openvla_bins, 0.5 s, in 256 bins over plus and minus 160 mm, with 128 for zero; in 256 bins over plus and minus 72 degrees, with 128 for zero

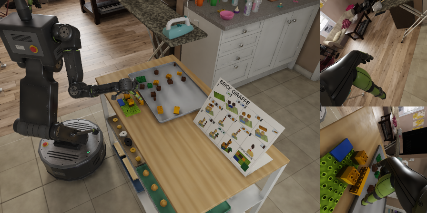R -141 -83 1550, 51 44 74, -42 -62 66, 72, tips 15 -12 123, 16 105 124, 6 44 75, -10 41 66, -22 39 59. L -898 -696 1807, 0 73 69, -20 67 -71, 96, tips 15 12 123, 21 -106 124, 4 -106 125, -13 -107 122, -28 -104 102. Base. Camera 1070, 0 -73 -69

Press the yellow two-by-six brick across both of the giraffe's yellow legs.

130 131 132 128 127 125 189 128 128 128 128 128 128 128 128 128 128 128 128 128 128 128 128 128 128 128 128 128 255 128 128 128 128 128 128 128 128 128 128 128 128 128 128 128 128 128 128
